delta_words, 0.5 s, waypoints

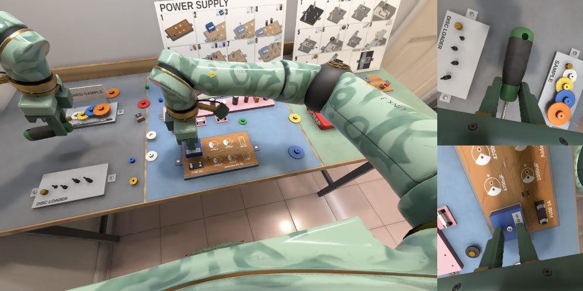R -77 401 264, 0 100 -1, 13 0 -99, 20. L -413 352 281, -30 95 -10, -31 0 95, 26. Base. Head -12 58. Camera 463, 0 85 53, 100 0 0

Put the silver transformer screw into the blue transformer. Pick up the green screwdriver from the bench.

R right 1 up 37 near 1 ccw 2 L right 10 up 28 near 5 tipaway 5 cw 17 tipright 7 close 10 B500500500
